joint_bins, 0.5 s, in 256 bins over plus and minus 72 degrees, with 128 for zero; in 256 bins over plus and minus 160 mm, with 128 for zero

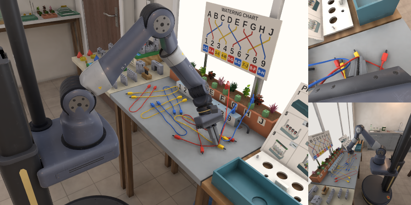R joints 15 55 87 -56 42 -60, 512 -248 841, 1 -58 -81, -100 0 -1, 4. Torso joints 518. Base. Camera -159 -787 1532, 48 70 -53, 83 -55 1

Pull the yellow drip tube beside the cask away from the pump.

128 126 128 131 129 125 60 128 128 128 128
